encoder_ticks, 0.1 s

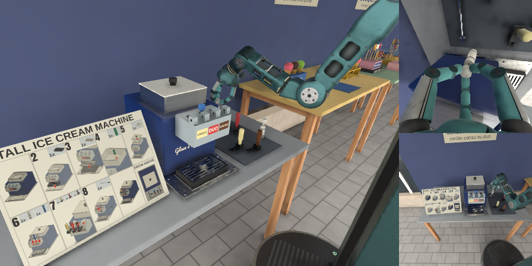R joints 7 17 96 -28 -67 -128, 582 -100 936, 33 1 -94, -57 79 -20, 17, tips 0 -15 151, 15 9 151, -15 9 151. Torso joints 750. Base. Camera 175 843 1312, 40 -78 -47, -87 -48 5
2125,2239,3145,1734,1285,588,17,0,-15,151,15,9,151,-15,9,151,750,0,0,2048

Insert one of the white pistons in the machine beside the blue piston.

2088,2247,3267,1746,1159,512,32,0,18,128,-24,-14,114,24,-13,115,750,0,0,2048
